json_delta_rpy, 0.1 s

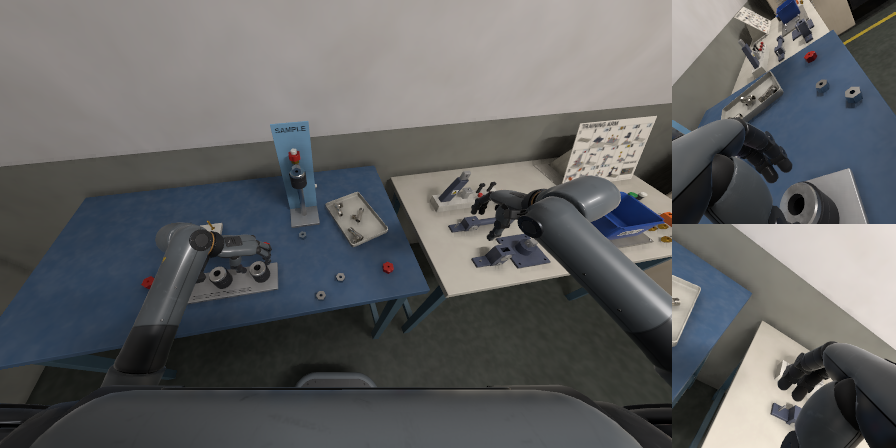R 500 -401 224, 1 0 -100, 100 0 1, 69, tips 17 4 124, 27 90 124, 6 89 124, -13 40 66. L 443 244 94, 1 -2 -100, -50 87 -2, 52, tips 17 -13 123, 27 -81 125, 6 -81 124, -13 -42 57. Base. Head 0 52. Camera 125 0 696, 62 0 -79, 0 -100 0

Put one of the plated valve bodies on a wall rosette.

{"left": {"position": {"x": 0.0, "y": 0.4, "z": 0.7}, "grip": 0.72, "ring": {"ring_x": 0.0, "ring_y": 0.2, "ring_z": 1.2}}}
